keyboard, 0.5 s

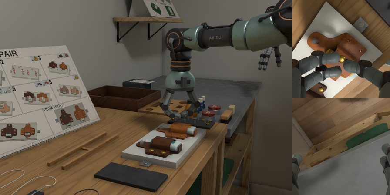R 585 173 1429, 0 100 0, -78 0 -63, 126, tips 0 -75 146, 12 74 147, -12 74 147. L 100 269 893, 0 100 0, 98 0 19, 3, tips 0 12 129, 12 -11 131, -12 -7 130. Base. Camera 326, 0 22 97, 100 0 0

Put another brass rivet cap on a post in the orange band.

L> a2 f18 s66 e17 x3
